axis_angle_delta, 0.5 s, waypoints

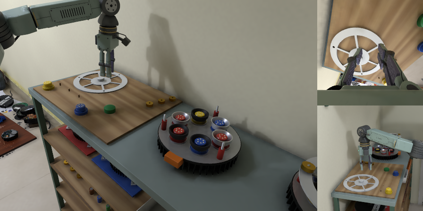R 742 219 90, -2 2 -100, -89 -45 1, 42. Base. Camera 208 -468 433, 68 53 -50, 64 -76 7

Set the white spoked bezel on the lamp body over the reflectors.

position: 1.6 7.6 -2.0; rotation: -0.32 -0.35 0.88 3.8
base: 0.0 0.0 0.0
